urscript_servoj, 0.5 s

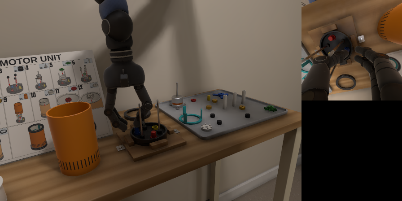R joints 85 21 -114 111 -69 -13 130, 589 -15 64, -1 -1 -100, 66 75 -1, 17, tips 0 -21 176, 15 18 178, -15 19 178. Torso joints 907. Base. Camera 163 308 307, 68 -66 -32, -71 -70 -7
servoj([1.4773, 0.3640, -1.9828, 1.9447, -1.1964, -0.2339, 2.2708])
rq_move(227)
set_thumb([0.000, -0.021, 0.176])
set_index([0.015, 0.018, 0.178])
set_middle([-0.015, 0.019, 0.178])
set_torso([0.907])
set_base([0.000, 0.000, 0.0000])

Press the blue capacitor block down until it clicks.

servoj([1.4649, 0.3636, -1.9880, 1.9331, -1.1847, -0.2463, 2.2565])
rq_move(228)
set_thumb([0.000, -0.019, 0.176])
set_torso([0.906])
set_base([0.000, 0.000, -0.0001])
